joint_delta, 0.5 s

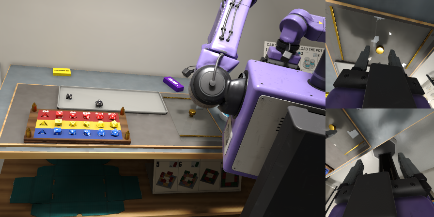R joints 120 19 86 108 86 105 -126, 358 19 1113, 0 0 -100, 0 -100 0, 94. L joints 145 -6 -1 112 19 -38 -64, 467 232 929, 0 0 -100, -93 -37 0, 52. Torso joints 770. Base. Camera -661 319 1519, 86 3 -50, 15 -97 19

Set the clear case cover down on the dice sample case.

R500499500499500500500500 L489510498506492521484500 B500500500
